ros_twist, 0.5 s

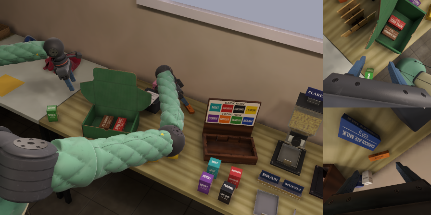R 1060 -402 106, 35 -44 -83, 80 60 2, 103. L 792 93 235, 14 -22 -96, -91 -42 -3, 64. Base. Camera -294 -667 1143, 75 21 -63, 31 -95 5

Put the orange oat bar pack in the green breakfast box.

right_twist: {linear: {x: 0.015, y: 0.005, z: -0.008}, angular: {x: -0.03, y: 0.02, z: 0.06}}
right_gripper: {position: 0.103}
left_twist: {linear: {x: 0.087, y: -0.018, z: 0.059}, angular: {x: 0.05, y: 0.07, z: -0.52}}
left_gripper: {position: 0.064}
cmd_vel: {linear: {x: 0.000, y: 0.000}, angular: {z: 0.000}}
